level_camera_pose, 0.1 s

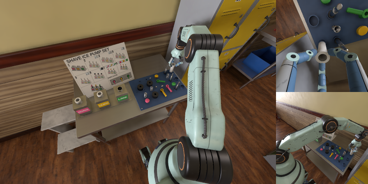R 297 606 674, 0 100 0, -89 0 46, 31, tips 0 -23 147, 21 12 147, -20 12 147. Base. Head -21 57. Camera 703, 0 84 55, 100 0 0
R574652419500600500411500546031t500500500i500500500m500500500 B500500500 E500500

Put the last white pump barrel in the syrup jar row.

R574647418500600500411500546015t500510496i488493494m514492493
